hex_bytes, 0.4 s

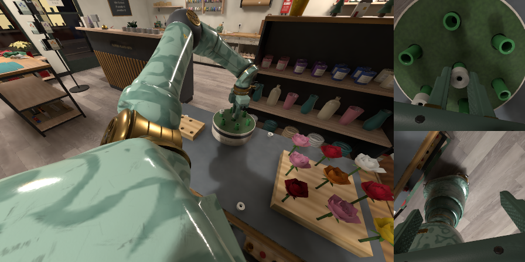R 336 209 -184, 0 100 0, 34 0 -94, 110. L 193 386 544, 0 100 1, 15 1 -99, 24. Base. Head 70 43. Camera 510, 0 68 74, 100 0 0

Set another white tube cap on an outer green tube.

8008008008008008000007FF7FE7B78008058049E6800800800800800
